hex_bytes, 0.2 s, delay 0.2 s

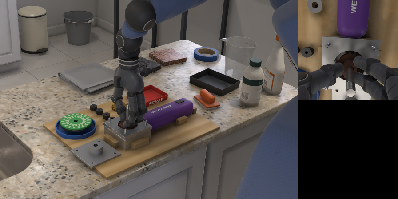R -36 786 1346, 0 100 -1, 65 0 -76, 14, tips 0 -19 176, 15 19 178, -15 16 178. Base. Camera 1784, 2 47 88, 100 -4 0

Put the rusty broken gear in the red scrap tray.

7FC8056BD800800800FF2800800800800800800800800800800800800
